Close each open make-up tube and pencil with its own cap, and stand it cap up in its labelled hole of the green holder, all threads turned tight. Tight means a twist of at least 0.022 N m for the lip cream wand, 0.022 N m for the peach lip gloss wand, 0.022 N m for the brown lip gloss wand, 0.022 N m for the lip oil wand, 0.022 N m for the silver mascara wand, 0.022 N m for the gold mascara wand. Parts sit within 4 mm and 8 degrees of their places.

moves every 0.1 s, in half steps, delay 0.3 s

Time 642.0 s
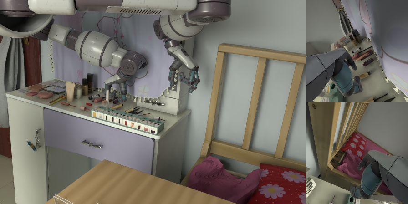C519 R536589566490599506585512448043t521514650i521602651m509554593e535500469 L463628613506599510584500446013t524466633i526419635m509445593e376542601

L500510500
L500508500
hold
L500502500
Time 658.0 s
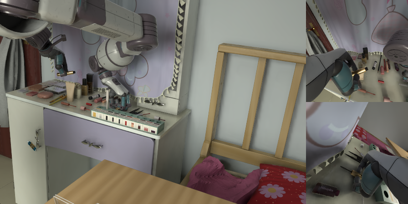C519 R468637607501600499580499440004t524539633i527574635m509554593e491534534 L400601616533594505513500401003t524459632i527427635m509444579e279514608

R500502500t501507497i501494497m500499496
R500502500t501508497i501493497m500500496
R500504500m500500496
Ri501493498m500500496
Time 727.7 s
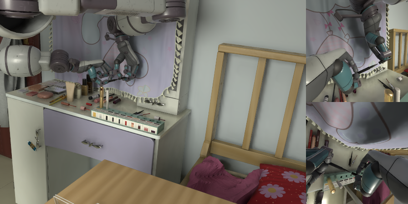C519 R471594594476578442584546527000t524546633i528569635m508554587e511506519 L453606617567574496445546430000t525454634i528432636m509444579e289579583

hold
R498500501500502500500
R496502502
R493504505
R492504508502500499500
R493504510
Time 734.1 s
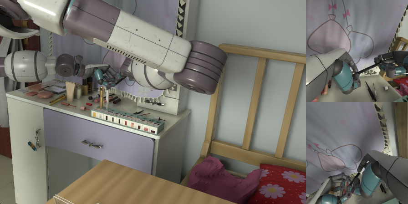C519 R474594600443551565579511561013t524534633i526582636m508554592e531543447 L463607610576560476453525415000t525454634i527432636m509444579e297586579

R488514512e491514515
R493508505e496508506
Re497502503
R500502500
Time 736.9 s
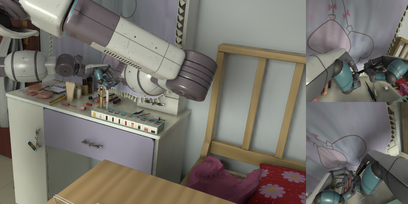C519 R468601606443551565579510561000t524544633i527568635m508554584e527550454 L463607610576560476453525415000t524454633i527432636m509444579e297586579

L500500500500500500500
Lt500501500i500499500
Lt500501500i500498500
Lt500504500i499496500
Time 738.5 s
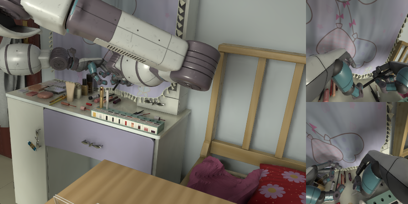C519 R467602599456570556584510554000t524544633i527568635m509555579e530544458 L453600615576560476454525415041t521485648i522401647m509445593e289579582

R487524456455514463500e476494598 Lt499500500
R490532467465512470500e474504579 L497496503t500498499
R495540478477508482500e479512551 Lt500498500
R496536491487504490500
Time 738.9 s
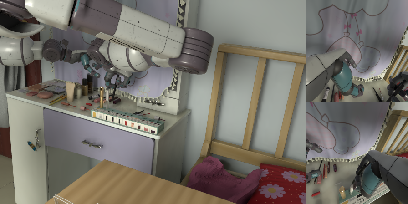C519 R465604589480592534590504543000t524544633i527568635m509555579e528537475 L445593620576560476454525415045t521488650i522398651m509445593e280569586

R498530496
R498516501
R500508500
hold
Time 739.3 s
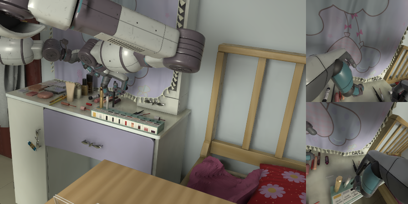C519 R464612583496598518593497537000t524544633i527568635m509555579e525539485 L445593621576560476453525415044t521486650i522398651m509445593e279568587

hold
hold
R500502500501500497500
R500504500504500494500
R500508500507500495500
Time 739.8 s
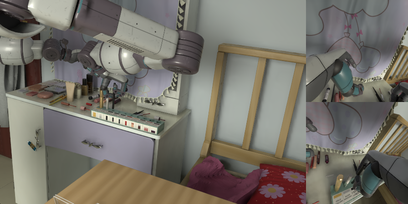C519 R464613583496598518593497537000t524544633i527568635m509555579e524540486 L445592621576560476453525415044t521486650i522397651m509445593e279568587

R500510500
R500512500
R500510500
R500510500
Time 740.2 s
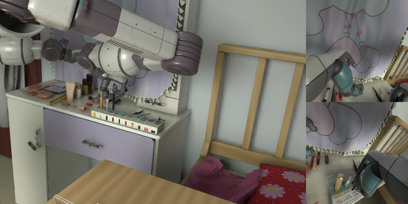C519 R464614583499598521593494537000t524544633i527568635m509555579e523541486 L445593621576560476453525415044t521486650i522397651m509445593e279568587

R500510500
R500512500
R500512500
R500510500e497498503
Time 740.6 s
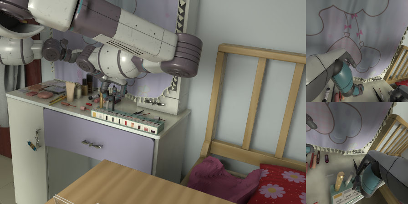C519 R464617583499598521593494537000t524544633i527568635m509555579e523543486 L445592621576560476453525415044t521486650i522398651m509445593e279568587

R500510500
R500510500
R499514498
R500512500
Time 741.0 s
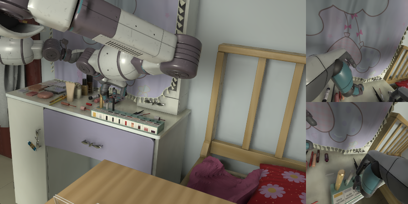C519 R464619583499598521593493537000t524544633i527568635m509555579e523543486 L445592621576560476453525415044t521486650i522398651m509445593e279568587

R500512500
R500510500
R500506500
R500504500
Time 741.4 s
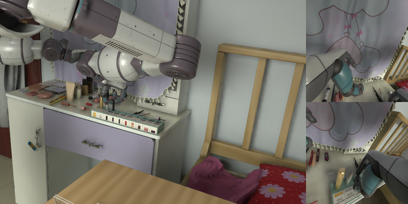C519 R464621583499598521593494537000t524544633i527568635m509555579e522544486 L445592621576560476453525415044t521486650i522397651m509445593e279568587

R500506500
hold
R500500500
hold
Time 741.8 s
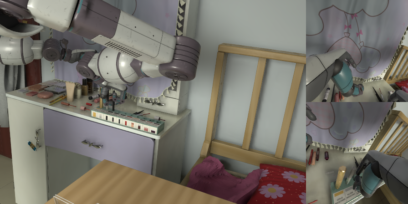C519 R464622583498598521593494537000t524544633i527568635m509555579e522545486 L445592621576560476453525415044t521486650i522398651m509445593e279568587

hold
hold
hold
hold
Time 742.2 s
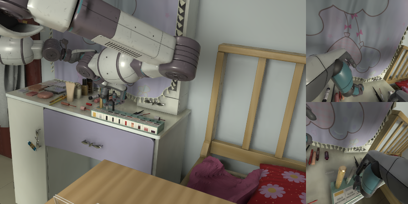C519 R464623583498598521593494537000t524544632i527568635m509555579e522545486 L445593621576560476453525415044t521486650i522397651m509445593e279568587

Rt502506498i501494497m500501499
Rt500502499i500498499m500500499
Rt500499500i500501500m500499500
Rm500499501
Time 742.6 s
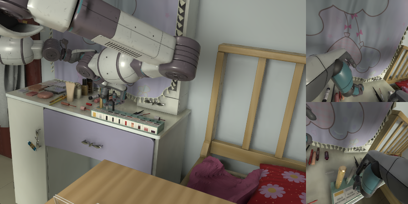C519 R464623583499598521593494537000t524544632i527568635m509555579e522545486 L445592621576560476453525415044t521486650i522397651m509445593e279568587

Rt500499500i500501500
Rt500499500
Rt500497500i499503500
Rt501493501i499509499m500500504
Rt501493500i499509499m500500507
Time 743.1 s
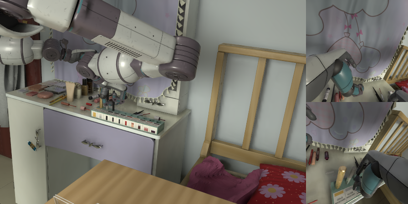C519 R464623583499598521593494537000t524542633i527570636m509555579e522545486 L445592621576560476453525415044t521486650i522397651m509445593e279568587

Rt500497501i499506500m500499509
Rt500501500i500501500m500500508
Rt500503500m500500506
hold
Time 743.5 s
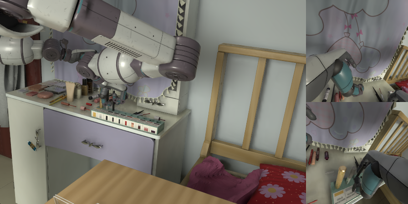C519 R464623583499598521593494537009t524536633i526577635m509554583e522545486 L445592621576560476453525415044t521486650i522397651m509445593e279568587

Rm500500502
hold
hold
R500494500497500499500
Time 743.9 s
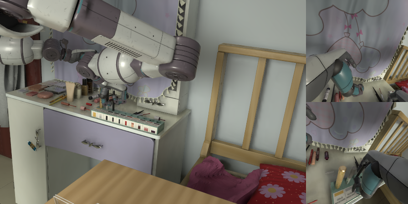C519 R464623583499598521593494537008t524538633i526578635m509554591e522545486 L445592621576560476453525415044t521486650i522398651m509445593e279568587

R500486500492500497500
R499472503487500495500
R497464503483500492500
R496460502481500491500
R496460502481500491500e493472538
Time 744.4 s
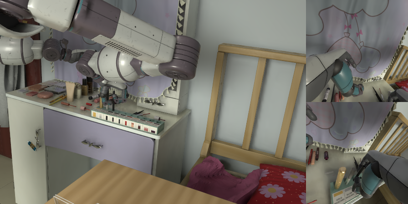C519 R464621583500598518593494537007t524538633i526578635m509554592e522544486 L445592621576560476453525415044t521486650i522397651m509445593e279568587

R496468502484500494500e495476533
R498478501489500496500e495482522
hold
hold
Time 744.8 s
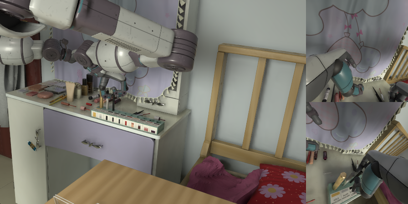C519 R464613583505600506592493538007t524538633i526578635m509554592e520540493 L445592621576560476453525415044t521486650i522398651m509445593e279568587

hold
R500500500
hold
hold
